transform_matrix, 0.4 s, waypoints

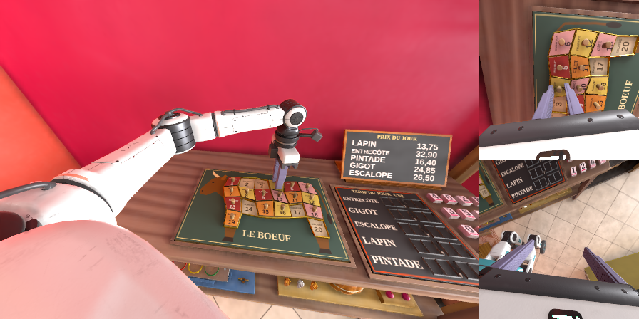R 335 -382 269, 0 0 -100, 0 -100 0, 128. L 554 182 38, 0 0 -100, -75 -66 0, 28. Base. Head 36 38. Camera 140 51 464, 64 46 -62, 59 -81 0
right matrix: 1.000 -0.001 0.000 0.335 -0.001 -1.000 0.000 -0.382 0.000 0.000 -1.000 0.269; gripper: 0.128
left matrix: 0.656 -0.755 -0.004 0.554 -0.755 -0.656 -0.003 0.182 0.000 0.005 -1.000 0.038; gripper: 0.028
base: 0.000 0.000 0.000
head: 0.628 0.663

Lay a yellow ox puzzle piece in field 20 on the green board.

left matrix: 0.663 -0.749 -0.003 0.554 -0.749 -0.663 -0.004 0.184 0.001 0.005 -1.000 0.048; gripper: 0.029
head: 0.626 0.663
